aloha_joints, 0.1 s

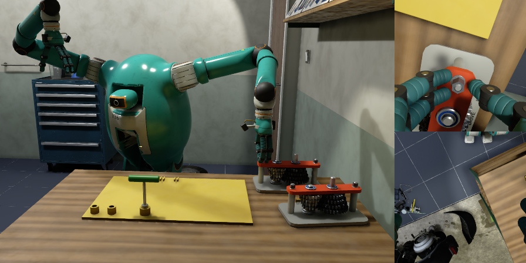R joints 107 72 -46 115 126 -115 -10, 314 -198 402, 0 0 -100, 0 100 0, 126, tips 0 -75 146, 12 74 147, -12 74 147. L joints 95 139 -114 112 -80 67 -157, 160 612 110, 0 0 -100, -81 -59 0, 18, tips 0 18 145, 12 -17 146, -12 -18 147. Torso joints 479. Base. Camera 1348 933 507, -87 -42 -24, -44 90 1
[1.656, 2.426, -1.989, 1.950, -1.403, 1.166, -2.743, 0.14, 0.000, 0.018, 0.145, 0.012, -0.017, 0.146, -0.012, -0.018, 0.147, 1.863, 1.252, -0.800, 2.001, 2.200, -2.010, -0.183, 1.00, 0.000, -0.075, 0.146, 0.012, 0.074, 0.147, -0.012, 0.074, 0.147, 0.479, 0.000, 0.000, 0.000]

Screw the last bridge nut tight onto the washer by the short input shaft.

[1.644, 2.426, -1.983, 1.951, -1.392, 1.154, -2.348, 0.14, 0.000, 0.018, 0.145, 0.012, -0.017, 0.146, -0.012, -0.017, 0.147, 1.863, 1.252, -0.800, 2.001, 2.201, -2.010, -0.182, 1.00, 0.000, -0.075, 0.146, 0.012, 0.074, 0.147, -0.012, 0.074, 0.147, 0.479, 0.000, 0.000, 0.000]
